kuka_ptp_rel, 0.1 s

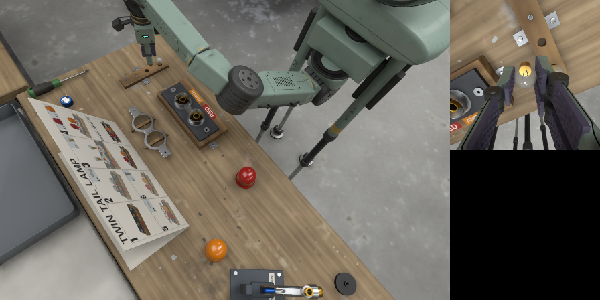R joints 9 113 82 78 69 101 -57, 572 -438 980, 1 0 -100, -56 -83 0, 23. Torso joints 577. Camera 917 151 1714, -37 -23 -90, -71 69 11

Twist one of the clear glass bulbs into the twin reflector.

PTP_REL {A1 -4.37, A2 1.33, A3 -0.92, A4 3.57, A5 -2.09, A6 -0.31, A7 -7.96}
GRIP(12.7)
